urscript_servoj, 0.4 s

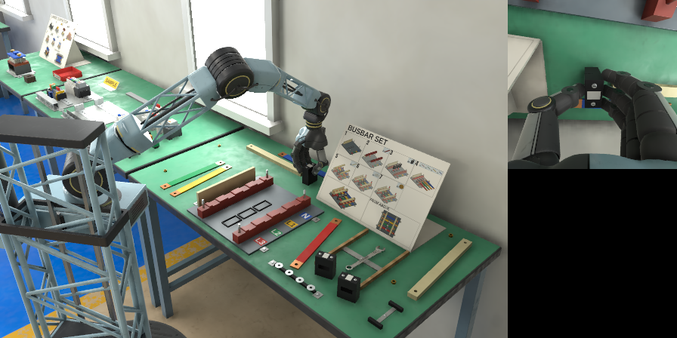R joints 65 57 32 75 -28 57 -87, 629 -576 65, 3 6 -100, 53 84 7, 24, tips 0 -23 175, 30 24 178, 0 24 178, -30 24 178. Torso joints 480. Base. Camera -1123 -823 1066, 84 23 -49, 24 -97 -4
servoj([1.1335, 0.9946, 0.5668, 1.3105, -0.4873, 0.9935, -1.5192])
rq_move(215)
set_thumb([0.000, -0.023, 0.175])
set_index([0.030, 0.024, 0.178])
set_middle([0.000, 0.024, 0.178])
set_ring([-0.030, 0.024, 0.178])
set_torso([0.480])
set_base([0.000, 0.000, 0.0000])

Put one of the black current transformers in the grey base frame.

servoj([1.1625, 0.9295, 0.5773, 1.3871, -0.4724, 0.9838, -1.5169])
rq_move(239)
set_thumb([0.000, -0.002, 0.166])
set_index([0.030, 0.011, 0.174])
set_middle([0.000, 0.010, 0.174])
set_ring([-0.030, 0.011, 0.174])
